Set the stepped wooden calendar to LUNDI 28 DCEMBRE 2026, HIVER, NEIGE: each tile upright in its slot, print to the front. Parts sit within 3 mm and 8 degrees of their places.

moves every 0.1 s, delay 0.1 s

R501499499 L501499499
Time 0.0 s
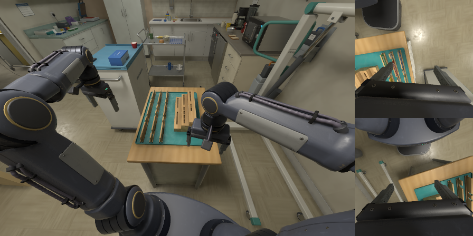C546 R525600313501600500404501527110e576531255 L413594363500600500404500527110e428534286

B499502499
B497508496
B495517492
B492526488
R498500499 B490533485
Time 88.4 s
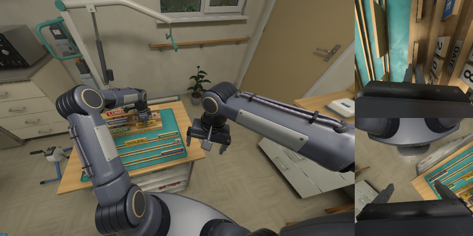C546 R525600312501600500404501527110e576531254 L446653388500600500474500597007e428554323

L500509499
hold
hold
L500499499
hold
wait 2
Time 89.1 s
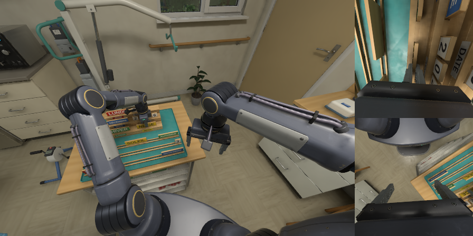C546 R525600312501600500404501527110e576531254 L446656388500600500474500597007e428555324

L501499499500500500517
hold
hold
L500499499
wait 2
L500494499
L500487499
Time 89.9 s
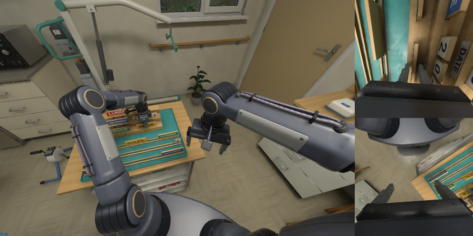C546 R525600312501600500404501527110e576531254 L446656388500600500474500597024e428555323

L501477499
L501469499
L502465496
L503465491
L505468482500500500540
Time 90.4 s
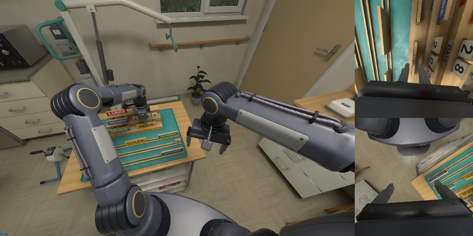C546 R525600312501600500404501527110e576531254 L447641387500600500475500597024e428549317

L507471473500500500540
L509475465500500500540
L510481461500500500540
L509488464500500500540
L508494470500500500540
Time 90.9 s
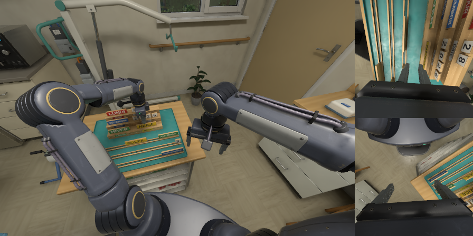C546 R525600312501600500404501527110e576531255 L451628371500600501474499597024e428538300

L506497479499500500540
L503498490499500500538
hold
hold
hold
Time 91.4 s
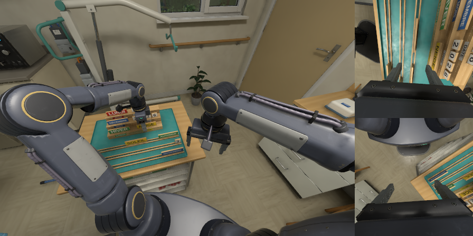C546 R525600313501600500404501527110e576531255 L453627363500600500474500597064e428537296

hold
hold
hold
hold
hold
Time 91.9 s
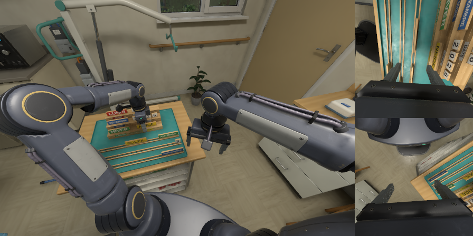C546 R525600312501600500404501527110e576531255 L453627363500600500474500597070e428537296

hold
hold
hold
hold
hold
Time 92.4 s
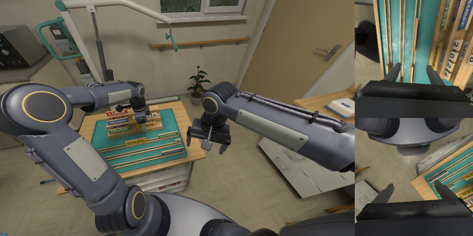C546 R525600313501600500404501527110e576531255 L453627364500600500474500597070e428537296

hold
hold
hold
hold
hold
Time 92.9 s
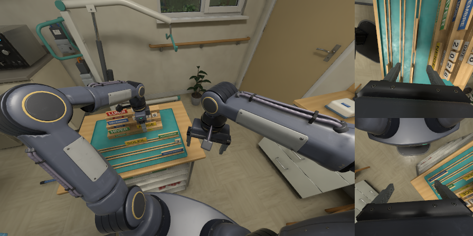C546 R525600313501600500404501527110e576531255 L453627364500600500474500597070e428537296

done
